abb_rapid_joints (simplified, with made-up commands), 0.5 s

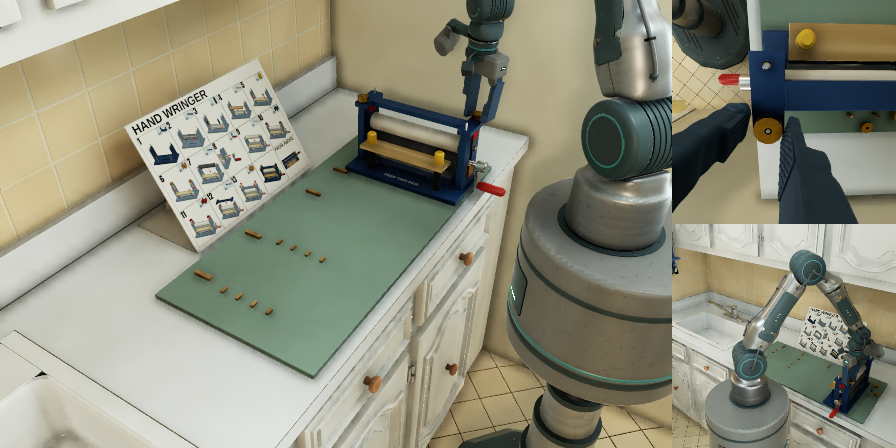R joints 59 26 118 2 33 67, 282 -405 199, 4 -3 -100, 79 -61 5, 34. Torso joints 330. Base. Camera 290 936 852, 18 -78 -60, -98 -22 -2
MoveAbsJ [58.7,25.8,118.1,1.8,33.5,67.2], v10, fine, tool0;
g_MoveTo 33.7;
Set_torso [330.2];
Set_base [0.0,0.0,0.0];

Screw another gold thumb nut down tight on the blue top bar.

MoveAbsJ [58.6,25.5,118.7,5.1,35.9,-0.6], v40, fine, tool0;
Set_base [0.2,0.1,0.0];
